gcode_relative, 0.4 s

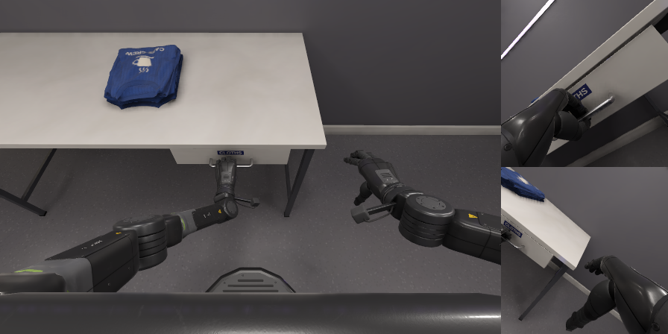R 365 -276 932, 34 4 -94, 93 9 34, 96, tips 15 -13 123, 21 105 124, 4 106 126, -12 107 122, -28 105 102. L 552 69 710, 71 0 -70, -70 0 -71, 0, tips 15 -44 122, 21 -53 124, 4 -51 123, -12 -53 120, -27 -59 109. Base. Head 0 57. Camera 61 -2 1470, 54 0 -84, 0 -100 0

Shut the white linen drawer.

T2 G91 G1 X4.0 Y0.0 Z0.0
